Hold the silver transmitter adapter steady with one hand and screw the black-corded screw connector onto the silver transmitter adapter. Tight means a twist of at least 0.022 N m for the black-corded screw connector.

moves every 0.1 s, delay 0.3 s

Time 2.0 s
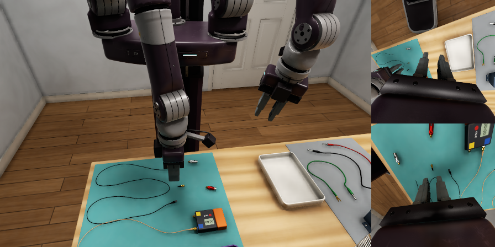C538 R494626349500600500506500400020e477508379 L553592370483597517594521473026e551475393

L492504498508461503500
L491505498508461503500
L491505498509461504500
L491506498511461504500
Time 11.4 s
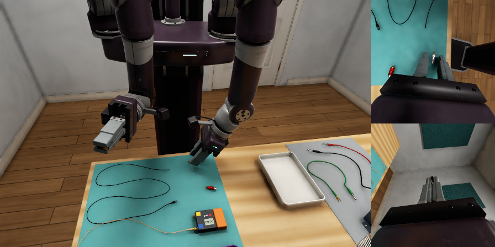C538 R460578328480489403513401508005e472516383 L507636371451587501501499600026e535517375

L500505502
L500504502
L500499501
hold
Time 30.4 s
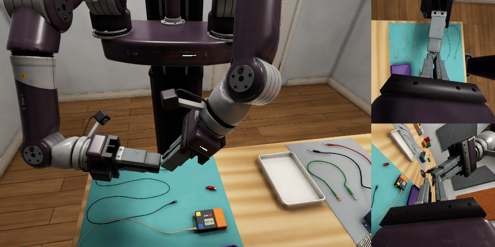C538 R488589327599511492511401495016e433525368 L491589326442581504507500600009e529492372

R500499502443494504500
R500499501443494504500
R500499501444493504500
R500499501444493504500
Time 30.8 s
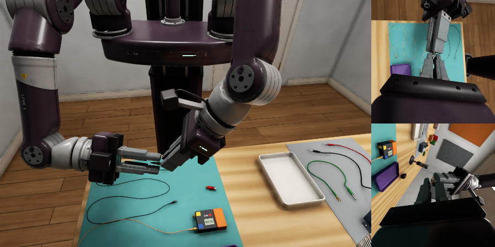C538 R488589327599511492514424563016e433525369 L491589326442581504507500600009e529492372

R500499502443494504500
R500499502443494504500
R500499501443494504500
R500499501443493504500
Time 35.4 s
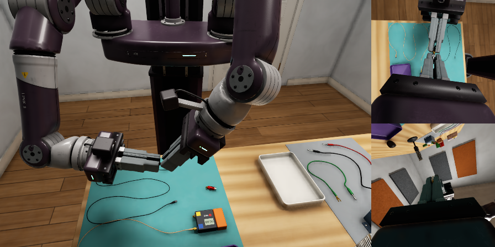C538 R487589327599512492511474596006e433526370 L491589326442581504507500600009e529492372

R501499501556507496500
R501499501556507497500
R501499501557506497500
R500499502557506496500
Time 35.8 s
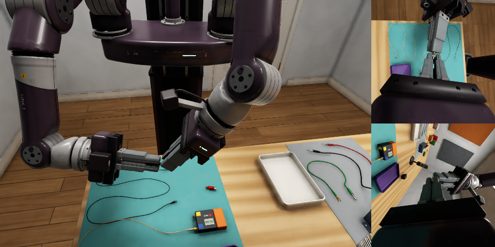C538 R487589327599511492513411544006e433525369 L491589326442581504508500600009e529492372

R500500502553506496500
R500499501533504498500
R501499501513502499500
hold
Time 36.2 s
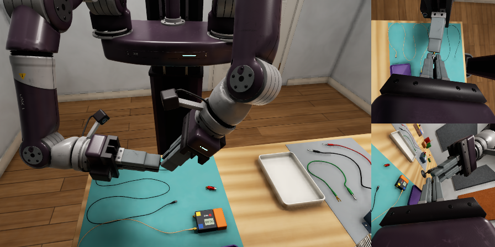C538 R487589327599512493507411456006e433524368 L491589326442581504508500600009e529492372

hold
R500499501499500500510
hold
hold
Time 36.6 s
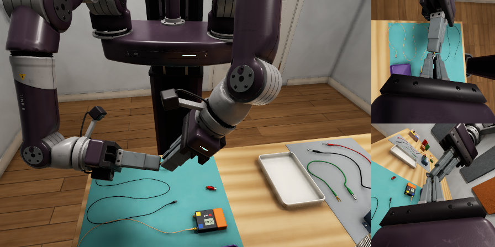C538 R488589327599511492505416446005e433524368 L491589326442581504508500600009e529492372

hold
R500499501496499500500
R500499501477497502500
R500499501456495503500
R500499502446494504500
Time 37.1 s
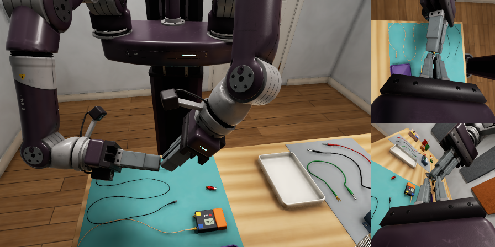C538 R488589327599511492505416447016e433524368 L491589326442581504507500600009e529492372

R500499502444494504500
R500499501443494504500
R500499501443493504500
R500499501443493504500
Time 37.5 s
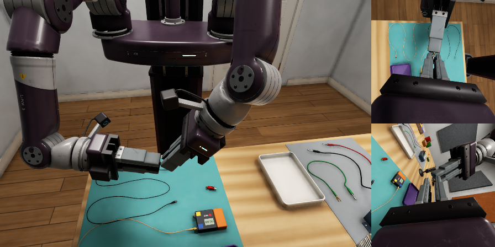C538 R488589327599512492512401506016e433525369 L491589326442581504507500600009e529492372

R500499501443493504500
R500499501443494504500
R500499501443494504500
R500499502443494504500
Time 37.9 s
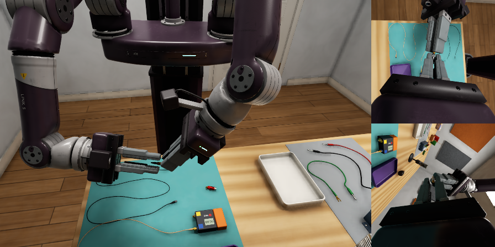C538 R487589327599511492513439578016e433526370 L491589326442581504507500600009e529492372

R500499501443493504500
R500499501444493504500
R500499501444494504500
R500499502443494504500
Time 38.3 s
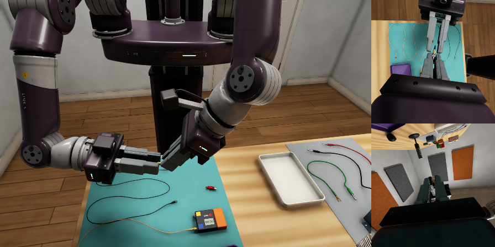C538 R487589327599511492506517598016e433526371 L491589326442581504507500600009e529492372

R500499501443494504500
R500499501443493504500e501508507 Le500500499
R500499501444493504500
R500499502444493503500
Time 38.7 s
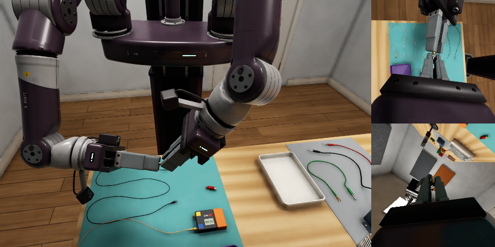C538 R487589327599512492496578563016e433527372 L491589326442581504507500600009e529492372

R500499501443494503500
R500500501443494503500
R500499501443494504500
R500499502443493504500
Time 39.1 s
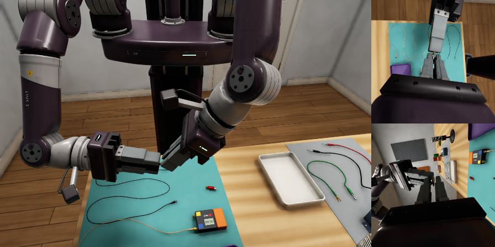C538 R487589327599512493487596475016e433530376 L491589326442581504507500600009e529492372

R500499501443493504500
R500499501444493503500
R500499501447494503500
R500499502466496502500
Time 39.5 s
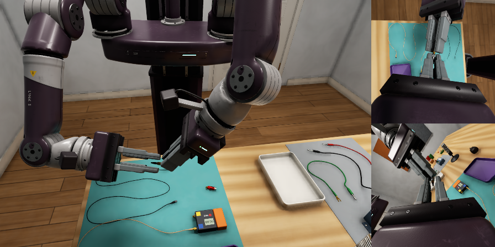C538 R487589327599512492488545412016e434532378 L491589326442581504507500600009e529492372

hold
hold
R500499501500500500485
hold
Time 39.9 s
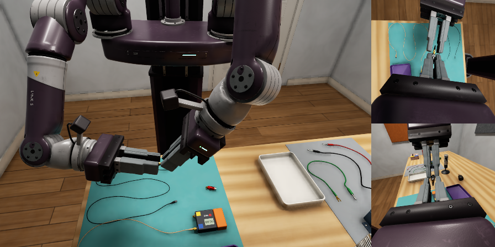C538 R487589327599512492494487401016e434534380 L491589326442581504507500600009e529492372

hold
hold
hold
hold
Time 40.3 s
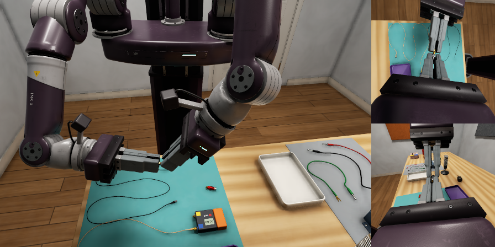C538 R487589327599512493494486401005e434534380 L491589326442581504507500600009e529492372

R501499501523503498500
R501499501546506497500
R500499501556507497500
R500499501556506497500
R500499501556506496500
R501499501557507496500
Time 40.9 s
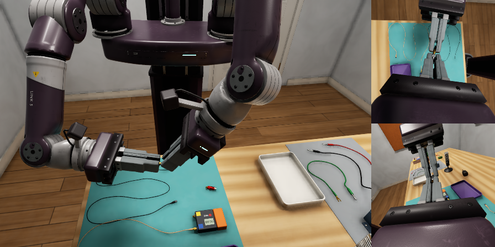C538 R487589327599511492489528405005e434532378 L491589326442581504507500600009e529492372

R500499501557507497500
R500499501556507497500
R500499501556507497500
R501499501557507496500
